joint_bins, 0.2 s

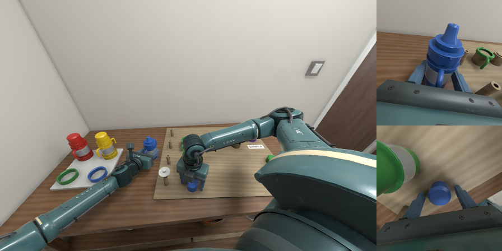R joints 74 63 -95 128 -108 79 124, 335 -232 849, 0 0 -100, -84 -54 0, 73. L joints 60 6 -89 66 -9 -14 -104, 596 -159 866, 63 -72 -30, -76 -66 -1, 57. Torso joints 388. Base. Head -35 34. Camera 102 -51 1335, 68 -47 -56, -57 -82 0

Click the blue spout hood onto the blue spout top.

128 128 128 129 126 128 130 103 128 128 128 128 128 128 128 110 128 128 128 128 128 128
